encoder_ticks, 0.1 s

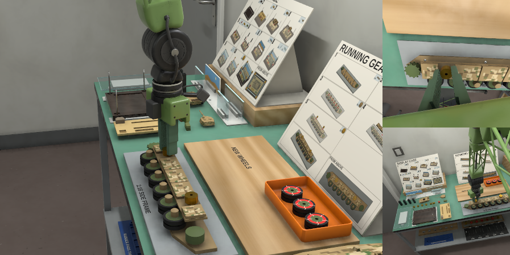R joints -4 60 110 0 10 168, 806 53 58, 0 0 -100, 28 -96 0, 22. Torso joints 858. Base. Camera 559 -1020 580, 25 89 -39, 96 -27 0
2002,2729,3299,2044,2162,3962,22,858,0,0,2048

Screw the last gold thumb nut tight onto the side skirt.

2002,2729,3299,2044,2162,3916,34,858,0,0,2048
